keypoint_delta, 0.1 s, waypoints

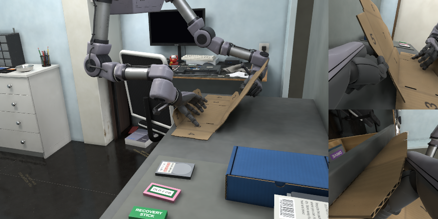R 116 442 1092, 68 73 -9, 20 -7 98, 96, tips 15 -13 123, 26 104 125, 5 107 125, -16 106 121, -40 102 103. L 329 414 1274, -72 61 -34, -17 32 93, 0, tips 33 -78 95, 27 -111 121, 5 -40 64, -11 -38 59, -27 -36 54. Base. Camera 1297, -2 34 94, 100 5 0

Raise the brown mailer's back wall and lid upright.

R498513501498503509496503494t516522505i499490502m500500500r500500500l500500500 L497486493497505529491505529t500500500i500501501m500500500r500500500l500500500 B500500500
